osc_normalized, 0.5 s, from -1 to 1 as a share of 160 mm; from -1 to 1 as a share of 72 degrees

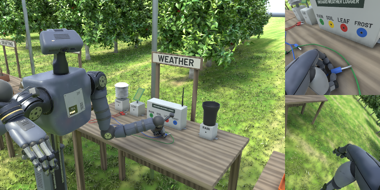R 374 -437 399, 0 0 -100, 100 0 0, 96, tips 15 -12 123, 21 106 124, 4 106 125, -13 107 122, -28 104 102. L 354 562 0, 26 32 -91, 77 -64 0, 2, tips 17 -33 107, 18 -57 108, 6 -44 64, -10 -43 57, -22 -42 52. Base. Camera 914 -845 807, -43 84 -32, 89 46 0

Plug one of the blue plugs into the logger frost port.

[0.000, 0.000, 0.000, 0.000, 0.000, 0.000, -1.00, 0.000, 0.000, 0.000, 0.000, 0.000, 0.000, 0.000, 0.000, 0.000, 0.000, 0.000, 0.000, 0.000, 0.000, 0.000, 0.000, -0.002, -0.009, 0.000, 0.000, 0.000, 1.00, -0.006, 0.020, 0.007, -0.009, -0.026, 0.007, 0.000, 0.000, 0.000, 0.000, 0.000, 0.000, 0.000, 0.000, 0.000, 0.000, 0.000, 0.000]
